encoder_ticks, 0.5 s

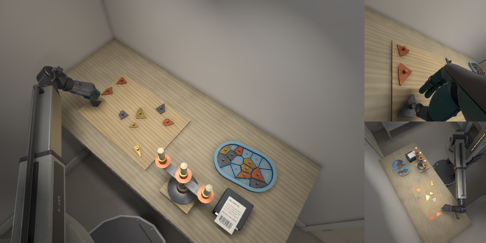R joints -67 85 278 -37 -89 98, 450 659 72, 1 1 -100, 88 -48 0, 19, tips 15 31 122, 23 65 123, 6 65 123, -9 32 78, -18 32 70. Torso joints 695. Base. Camera 375 -130 971, 32 37 -87, 76 -65 1
1286,3018,278,1628,1034,3162,19,15,31,122,23,65,123,6,65,123,-9,32,78,-18,32,70,695,0,0,2048

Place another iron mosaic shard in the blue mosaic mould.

1286,3015,279,1630,1036,3162,20,16,31,122,23,65,123,6,65,123,-9,31,78,-18,32,70,695,0,0,2048
